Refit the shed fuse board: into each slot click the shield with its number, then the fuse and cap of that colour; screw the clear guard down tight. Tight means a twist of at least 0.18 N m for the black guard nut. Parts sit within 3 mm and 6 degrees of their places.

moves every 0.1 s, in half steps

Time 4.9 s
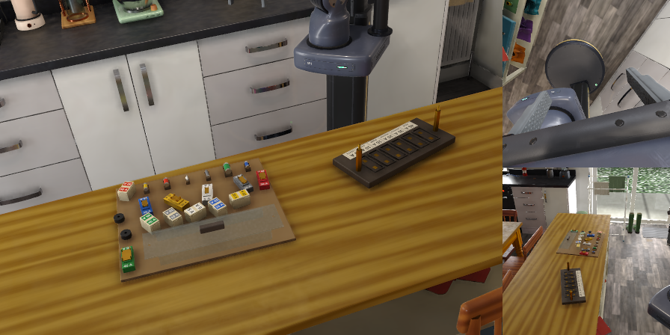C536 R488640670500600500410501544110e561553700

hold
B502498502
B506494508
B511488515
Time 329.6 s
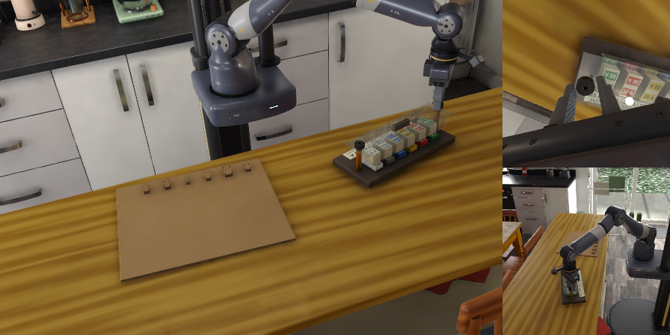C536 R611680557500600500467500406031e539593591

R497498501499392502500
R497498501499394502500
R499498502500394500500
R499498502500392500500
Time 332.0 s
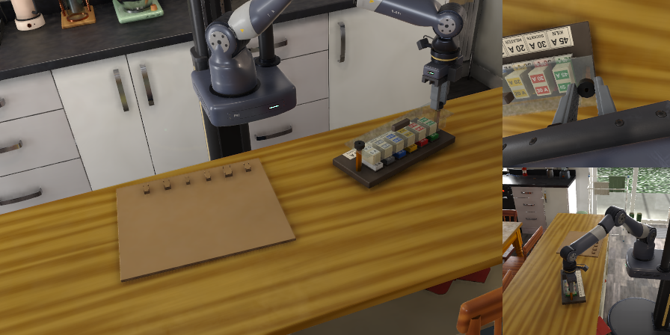C536 R611681557500600500579500561025e539593591

R496498499500596500500
R496498499500606500500
R496498499501608498500
R496498499501610498500
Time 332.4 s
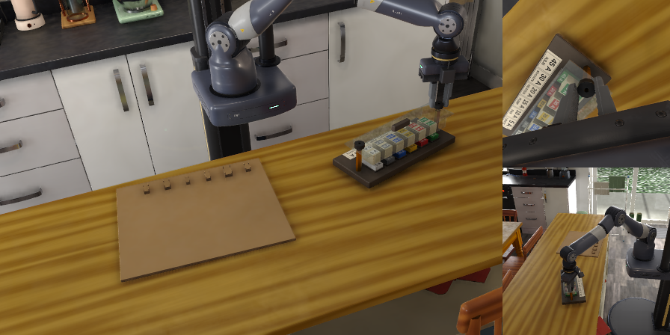C536 R611681557500600500599500489025e539593591

R494498498498608499500
R493498500498608499500
R493498500500608500500
R493498500500610500500
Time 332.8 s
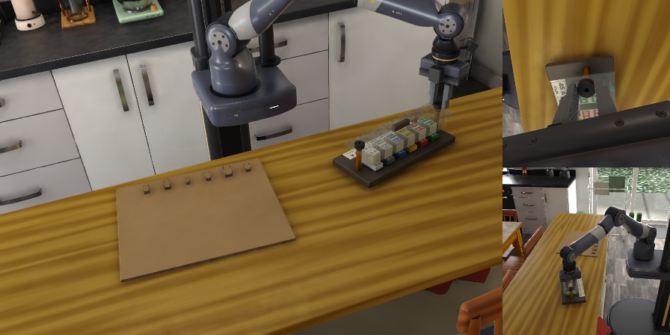C536 R611681557500600500560500420025e539593591

R493498500500608500500
R492498502500608500500
R492498502500610500500
R492498502500610500500
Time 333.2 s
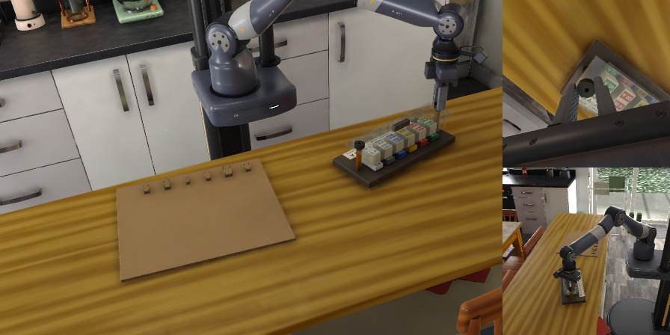C536 R611681557501600500481500402025e539593591

R492498502500608500500
R491498503500608500500
R491498503502608501500
R492498504502608501500
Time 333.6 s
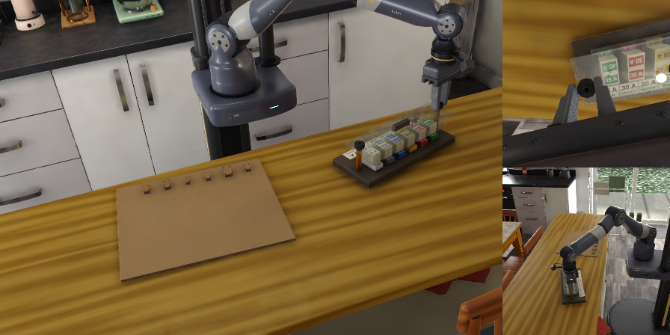C536 R611681556501600499415500447025e539593591

R493498503502608501500
R493498503503606499500
R493498503501608498500
R495498504501610498500
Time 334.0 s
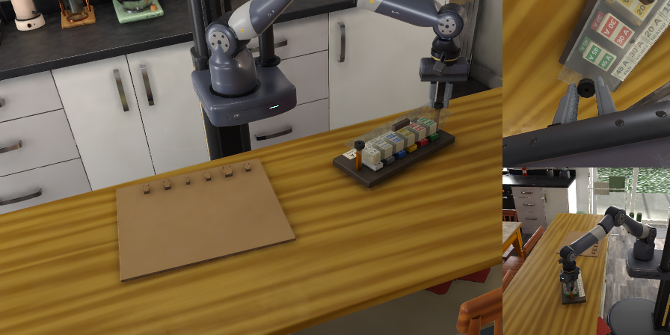C536 R611681556500600500403500526025e539593591

R495498504501608498500
R495498504501608498500
R496498502501608498500
R496498502500608500500
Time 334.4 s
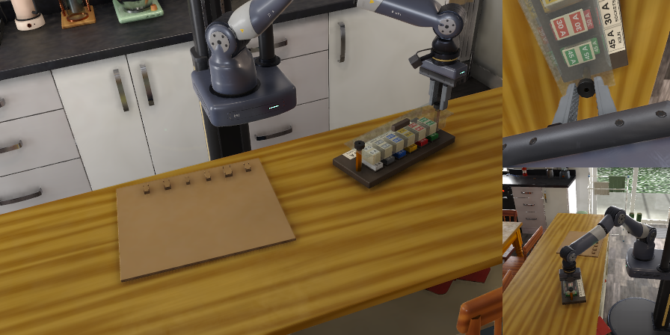C536 R611681557500600500454500589025e539593591

R496498502498604499500
R496498502498586499500
R497498501498562499500
R497498501498534499500
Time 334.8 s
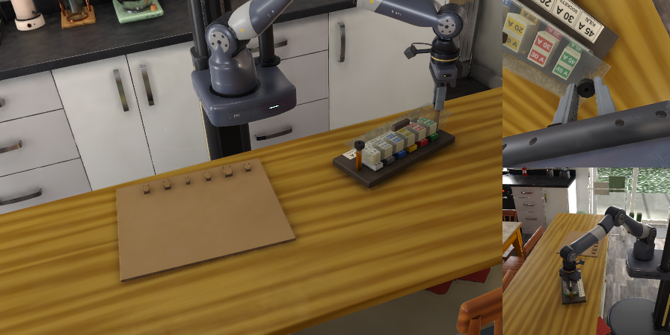C536 R611681557500600500516500599025e539593591

hold
hold
R497498501500500500510
R497498501500500500507
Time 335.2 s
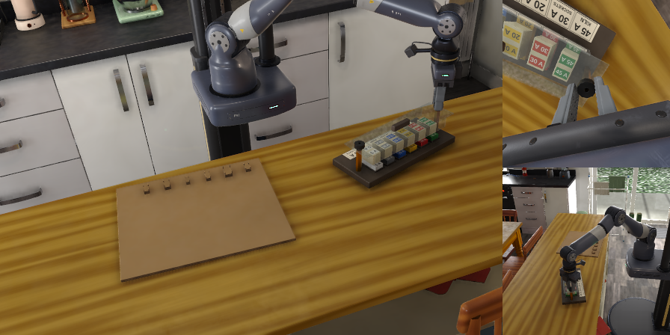C536 R610681557500600501521499598030e539593591

hold
R499496502498498499500
R499496502498494499500
R497498501500478500500
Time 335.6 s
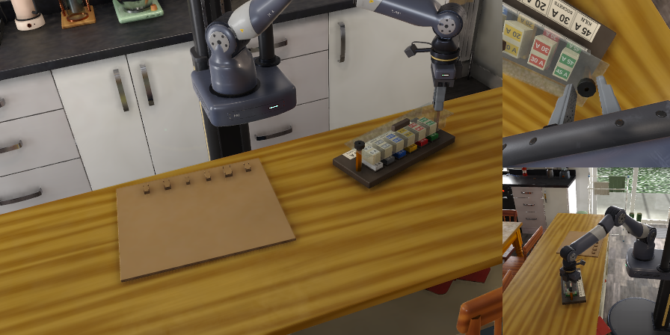C536 R611680557500600500519500598032e539593591

R497500501500454500500
R497498501500424500500
R499498502500404500500
R499498502500394500500
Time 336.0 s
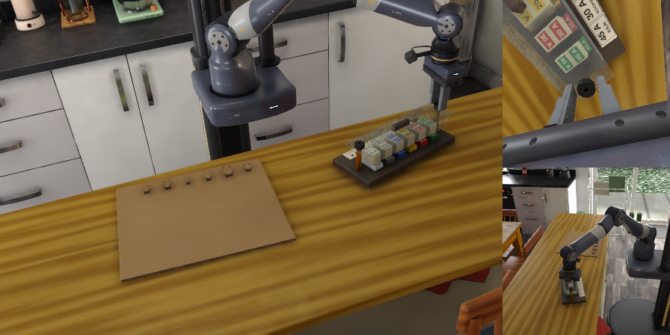C536 R611681557500600500467500594032e539593591

R497498501500392500500
R497498501500392500500
R497498501500394500500
R497498501500392500500
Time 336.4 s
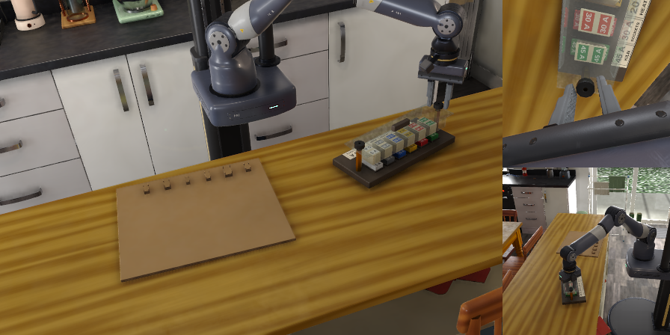C536 R611681557500600500409500540032e539593591

R497498501500392500500
R497498501500394500500
R497498501500392500500
R499498502500392500500
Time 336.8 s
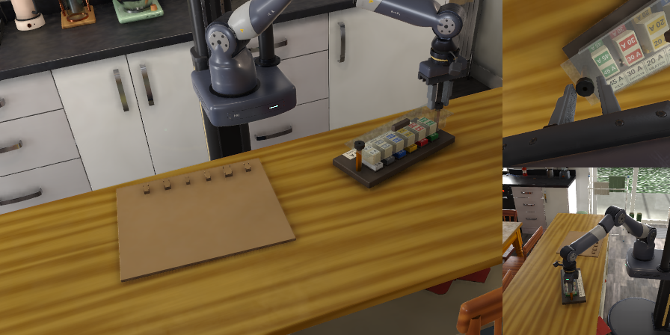C536 R610681557500600500408500460032e539593591

R499498502499392502500
R497498501499392502500
R497498501500392500500
R497498501500394500500
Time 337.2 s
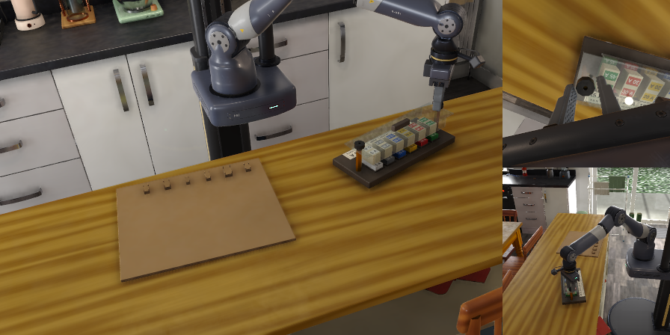C536 R611681557500600500467500406032e539593591

R497498501500392500500
R497498501500392500500
R497498501500392500500
R499498502500392500500
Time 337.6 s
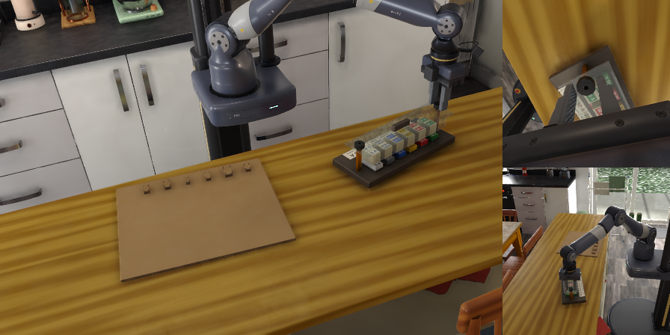C536 R610681557500600500547500411032e539593591

R499498502500392500500
R497498501500394500500
R497498501500392500500
R497498501500390500500
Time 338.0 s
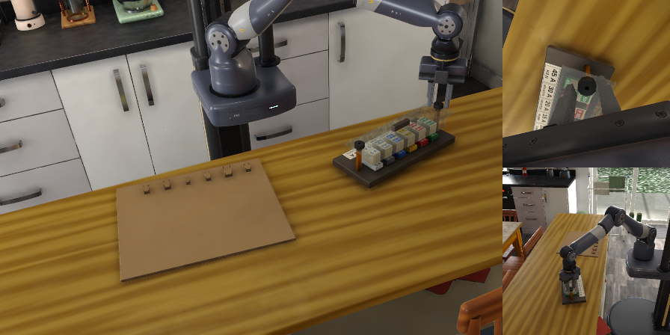C536 R611681557500600501597500474032e539593591

R497498501500392500500
R497498501500394500500
R497498501498398499500
R499498502498414499500
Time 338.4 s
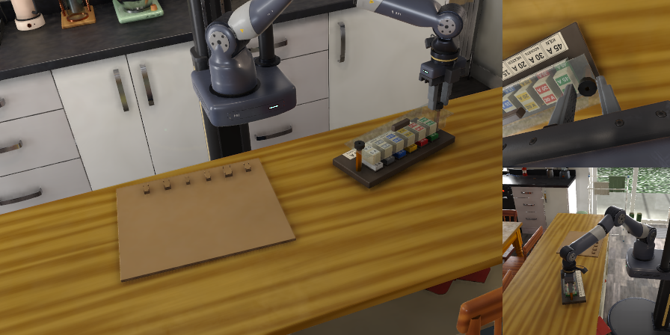C536 R610681557500600500585500552032e539593591

R498498503500438500500
R497498501500468500500
R497498501500490500500
hold
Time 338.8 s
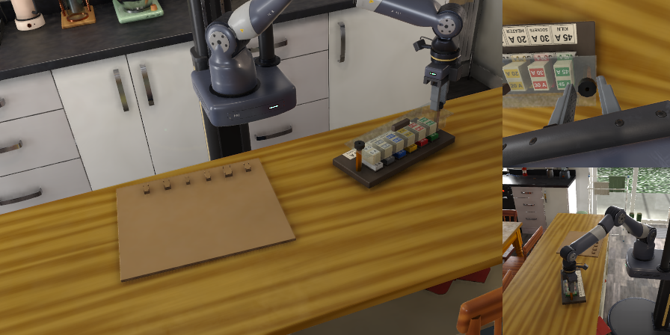C536 R610681557500600500566500575032e539593591

R497498501500500500468
R497498501
hold
hold
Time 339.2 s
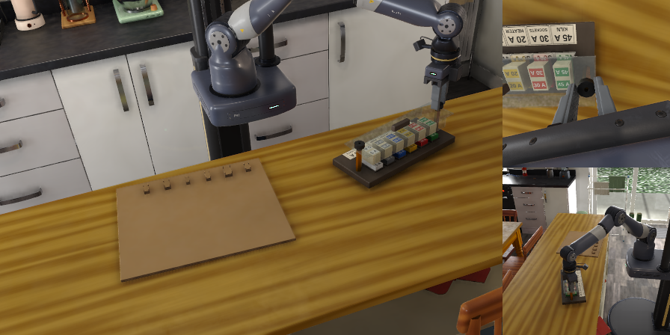C536 R611681557500600500566500575024e539593591

R497498501500506500500
R497498501500524500500
R496498499500546500500
R496498499500574500500
